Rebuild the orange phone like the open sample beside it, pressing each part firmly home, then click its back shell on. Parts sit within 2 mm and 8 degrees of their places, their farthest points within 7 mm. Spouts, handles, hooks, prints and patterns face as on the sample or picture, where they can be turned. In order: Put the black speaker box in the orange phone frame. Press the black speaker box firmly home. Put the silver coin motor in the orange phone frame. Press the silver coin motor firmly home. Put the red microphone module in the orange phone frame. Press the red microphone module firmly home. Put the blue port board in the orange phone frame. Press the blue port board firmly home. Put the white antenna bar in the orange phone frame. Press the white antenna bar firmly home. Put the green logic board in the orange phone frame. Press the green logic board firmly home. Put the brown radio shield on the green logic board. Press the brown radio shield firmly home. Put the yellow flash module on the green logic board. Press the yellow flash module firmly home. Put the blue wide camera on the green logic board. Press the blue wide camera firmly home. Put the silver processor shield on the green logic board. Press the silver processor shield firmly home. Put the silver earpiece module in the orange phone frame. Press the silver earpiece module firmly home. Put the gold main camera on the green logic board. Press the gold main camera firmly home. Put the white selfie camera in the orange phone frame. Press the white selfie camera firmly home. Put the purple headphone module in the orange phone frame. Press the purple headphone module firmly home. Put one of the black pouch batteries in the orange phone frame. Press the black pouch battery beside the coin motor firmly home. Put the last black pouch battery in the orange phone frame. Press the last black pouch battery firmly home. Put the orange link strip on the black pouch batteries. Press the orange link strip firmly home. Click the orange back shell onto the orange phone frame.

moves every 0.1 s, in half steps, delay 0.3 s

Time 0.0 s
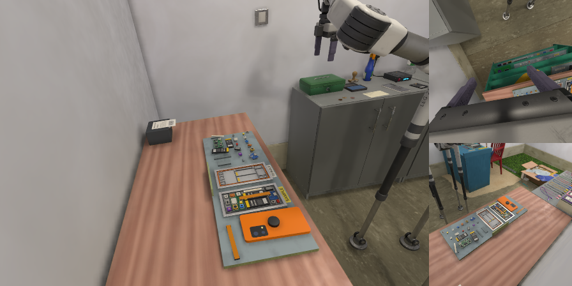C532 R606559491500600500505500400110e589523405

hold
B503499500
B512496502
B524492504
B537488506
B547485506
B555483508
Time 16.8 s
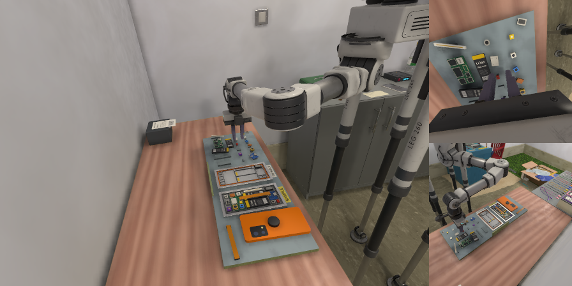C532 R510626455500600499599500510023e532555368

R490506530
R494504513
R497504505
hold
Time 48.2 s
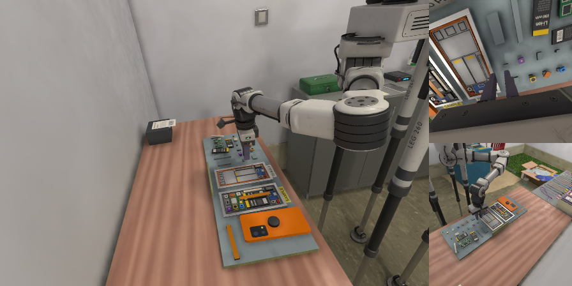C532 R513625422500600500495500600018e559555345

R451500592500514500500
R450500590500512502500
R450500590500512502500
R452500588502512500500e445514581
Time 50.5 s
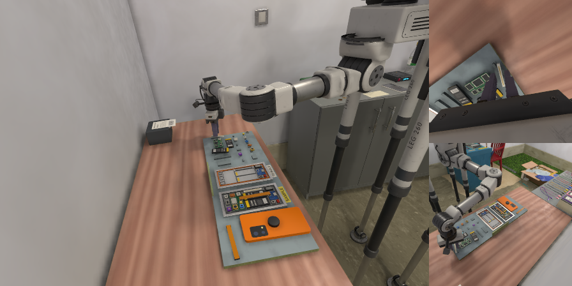C532 R486628473500600500523500597018e520560390

R500502500
hold
R500500500500500500482
hold
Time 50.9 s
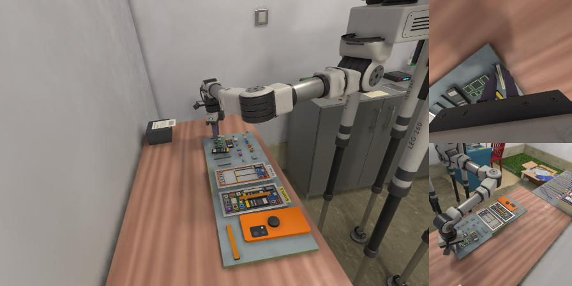C532 R486630473500600500524500597018e520561390

hold
hold
hold
hold
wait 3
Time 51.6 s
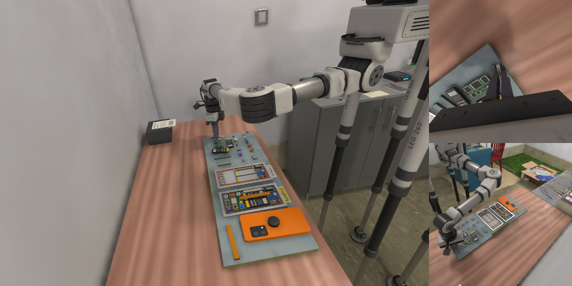C532 R486630473500600500524500597005e520561390

hold
R500496500
R500492500
R502484498
R503480492500498500500
R507482479500496500500
R513488464500494500500
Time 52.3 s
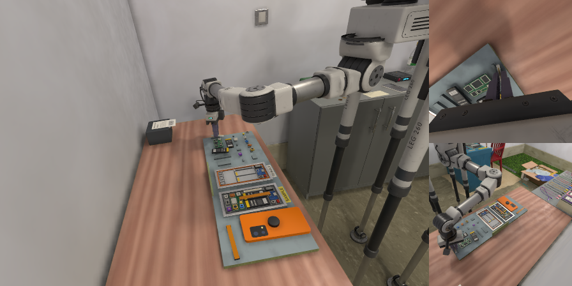C532 R486629473500600500524500597005e520560390

R522494444500492500500
R530498427500488500500
R534500412500486500500
R537500406500486500500
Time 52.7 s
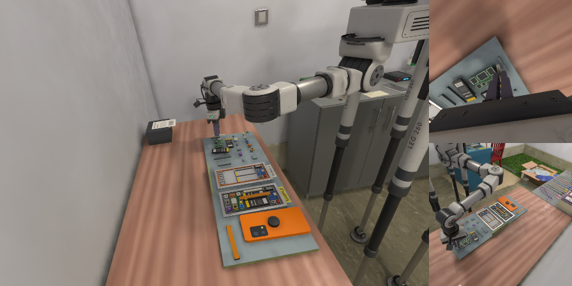C532 R488626469500600500521500598005e522558385

R537500404500486498500e563500416
R539502403500486498500e567500420
R537500404500484498500e574498423
R538500401500484500500e578496428
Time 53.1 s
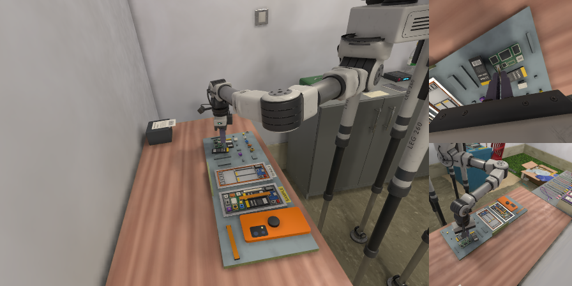C532 R495626450499600500511500599005e531557370

R537500404500486500500e583496431
R537500406500486500500
R532500416500488498500
R526502430498490498500
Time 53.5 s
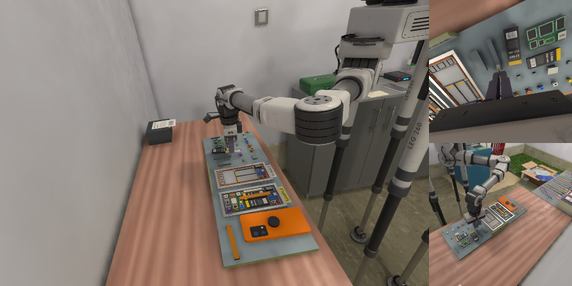C532 R503626430499600500500500600005e546557354

R519506451498492500500
R514510468
R506510485500498500500
R501508494
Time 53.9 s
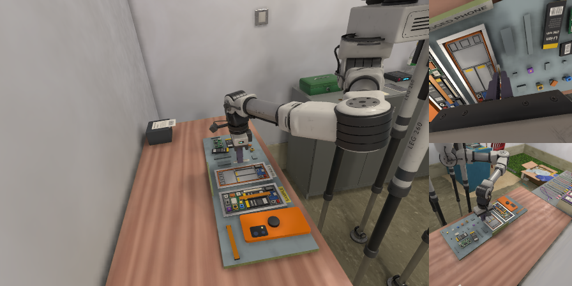C532 R508626414500600500492500600005e562556343

hold
hold
hold
hold
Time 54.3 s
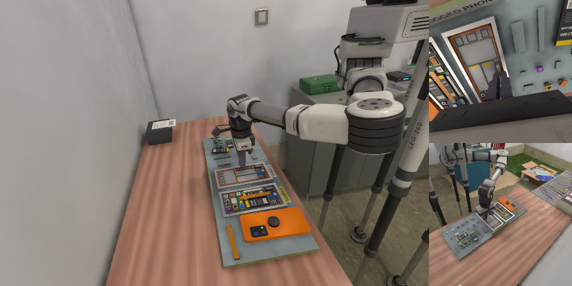C532 R510628411500600500491500600005e566556341

hold
R500506500500496500500
R498510500500494500500
R498512500
R500510500
R500510500
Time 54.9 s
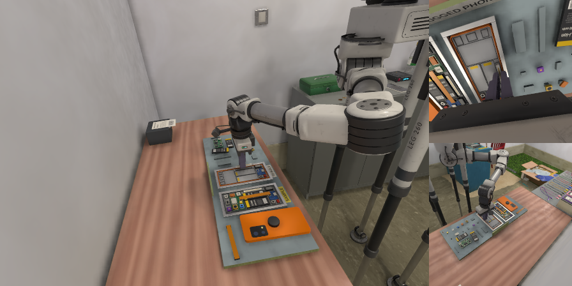C532 R510628411500600500489500599005e566556341

R500508500500500500510
R500504500500500500506
hold
hold
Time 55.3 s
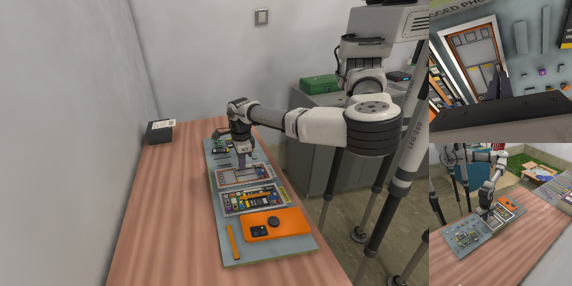C532 R509631411500600500488500599005e566557341

hold
hold
hold
hold
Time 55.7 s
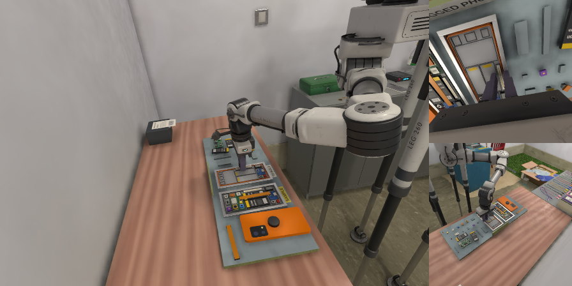C532 R509631411500600500488500599012e566558341

R500494500
R500488500
R504488499
R508494501
hold
R502500500
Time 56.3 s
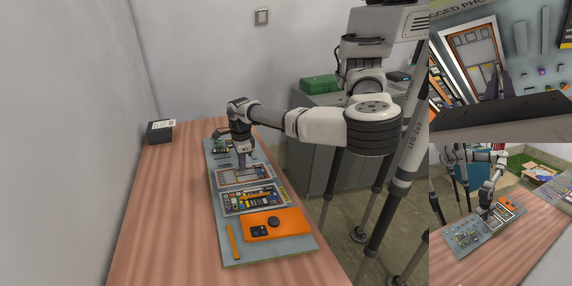C532 R509630411500600500488500599011e566557341

hold
R500500500500500500489
hold
hold
hold
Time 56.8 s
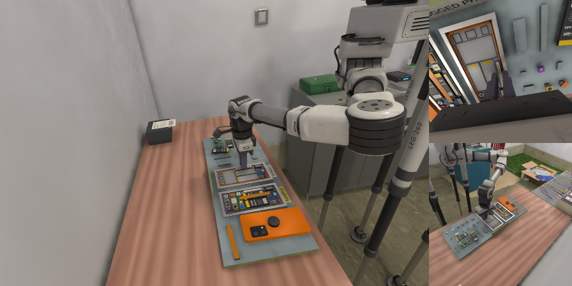C532 R511629411500600500488500599011e567557341

hold
hold
R500504500
R502510500
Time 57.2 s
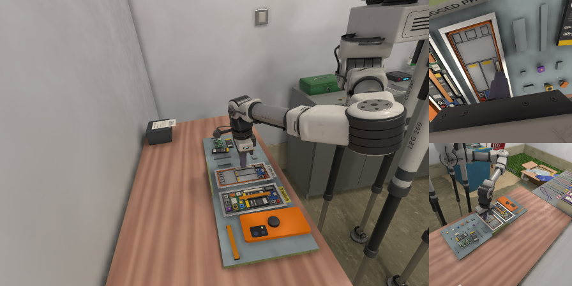C532 R511629411500600500488500599000e567556341

R502518500
R500522500
R500528500
R500536500
R500540500
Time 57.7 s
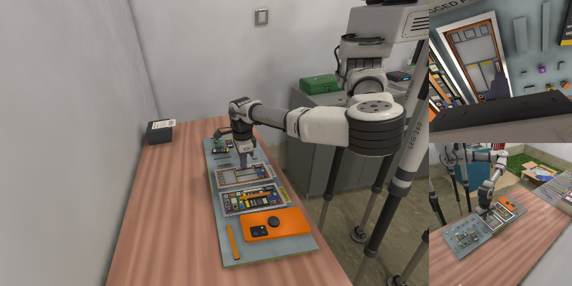C532 R511630411499600500488500599000e567557341

hold
hold
hold
R500518500
